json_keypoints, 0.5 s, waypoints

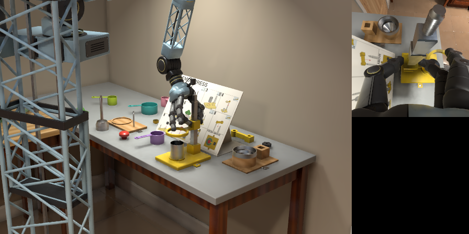R 420 -361 163, -30 -60 -74, -92 40 5, 32, tips 0 -28 175, 30 94 177, 0 27 177, -30 94 176. Base. Camera -1373 -1223 851, 84 44 -32, 47 -88 1
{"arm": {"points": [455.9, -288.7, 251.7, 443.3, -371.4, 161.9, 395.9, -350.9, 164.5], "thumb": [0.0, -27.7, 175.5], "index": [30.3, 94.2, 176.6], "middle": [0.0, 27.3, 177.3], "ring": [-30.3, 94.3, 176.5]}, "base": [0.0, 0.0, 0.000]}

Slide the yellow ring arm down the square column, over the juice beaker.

{"arm": {"points": [456.2, -289.6, 253.5, 446.3, -373.4, 163.5, 393.8, -350.7, 166.4], "thumb": [0.0, -32.5, 175.5], "index": [30.3, 95.2, 176.2], "middle": [0.0, 31.5, 177.2], "ring": [-30.3, 95.3, 176.0]}}
